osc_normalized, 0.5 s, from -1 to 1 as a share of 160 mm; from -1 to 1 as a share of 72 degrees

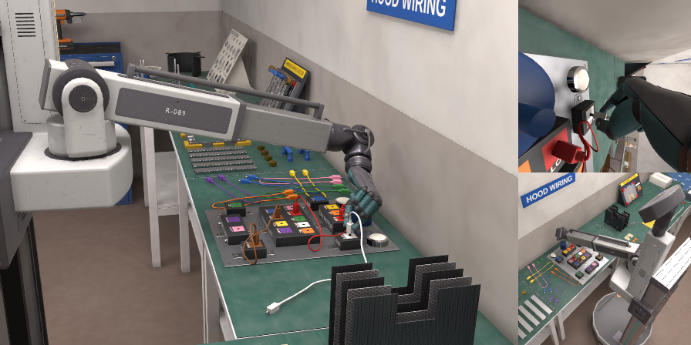R 654 -14 59, -58 -34 -74, 50 -87 1, 0, tips 14 35 122, 16 59 122, 7 33 72, -8 29 65, -17 31 58. Base. Camera 225 -1384 678, 14 93 -33, 99 -15 0

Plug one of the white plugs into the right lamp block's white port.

[0.008, 0.022, -0.016, 0.000, 0.000, 0.000, 1.00, 0.011, 0.029, -0.011, 0.007, -0.032, -0.014, 0.000, 0.000, 0.000, 0.000, 0.000, 0.000, 0.000, 0.000, 0.000, 0.000, 0.000, 0.000]
